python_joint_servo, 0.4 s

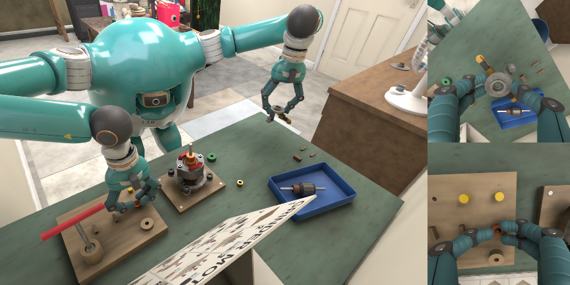R joints 124 79 -84 114 103 -81 -35, 485 -203 33, 0 5 -100, -11 99 5, 8, tips 0 -16 130, 12 9 131, -12 10 131. L joints 132 86 -73 111 -67 101 113, 461 248 158, 0 -1 -100, 57 82 0, 35, tips 0 26 145, 12 -25 146, -12 -27 146. Torso joints 316. Base. Camera 854 -263 526, -62 45 -65, 54 84 7
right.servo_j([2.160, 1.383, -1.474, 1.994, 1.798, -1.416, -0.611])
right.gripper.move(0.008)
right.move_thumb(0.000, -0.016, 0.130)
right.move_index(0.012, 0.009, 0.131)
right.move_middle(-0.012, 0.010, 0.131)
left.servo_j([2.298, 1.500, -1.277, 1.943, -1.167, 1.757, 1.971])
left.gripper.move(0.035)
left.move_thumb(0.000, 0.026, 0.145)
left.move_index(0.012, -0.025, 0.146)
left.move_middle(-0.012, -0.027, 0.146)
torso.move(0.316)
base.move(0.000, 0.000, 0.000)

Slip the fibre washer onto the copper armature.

right.servo_j([2.183, 1.387, -1.456, 1.988, 1.824, -1.448, -0.613])
right.gripper.move(0.000)
right.move_thumb(0.000, -0.012, 0.128)
right.move_index(0.012, 0.006, 0.130)
right.move_middle(-0.012, 0.007, 0.130)
left.gripper.move(0.020)
left.move_thumb(0.000, 0.014, 0.142)
left.move_index(0.012, -0.018, 0.144)
left.move_middle(-0.012, -0.017, 0.144)
